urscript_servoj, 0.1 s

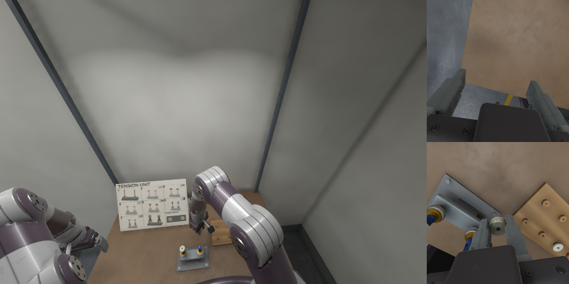R joints -24 41 34 88 0 17 -18, 407 -33 143, 0 0 -100, 68 -73 0, 25. L joints 37 42 5 106 0 27 -37, 380 429 237, 0 0 -100, 0 -100 0, 94. Torso joints 885. Base. Camera 30 -18 960, 81 -19 -56, -23 -97 0
servoj([-0.4207, 0.7090, 0.5990, 1.5374, -0.0020, 0.2943, -0.3227]) # right
rq_move(188) # right
servoj([0.6440, 0.7355, 0.0847, 1.8576, 0.0005, 0.4651, -0.6444]) # left
rq_move(0) # left
set_torso([0.885])
set_base([0.000, 0.000, 0.0000])

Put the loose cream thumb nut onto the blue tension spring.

servoj([-0.4548, 0.6259, 0.6234, 1.6193, -0.0047, 0.2721, -0.7748]) # right
rq_move(204) # right
servoj([0.6443, 0.7351, 0.0849, 1.8582, 0.0010, 0.4640, -0.6451]) # left
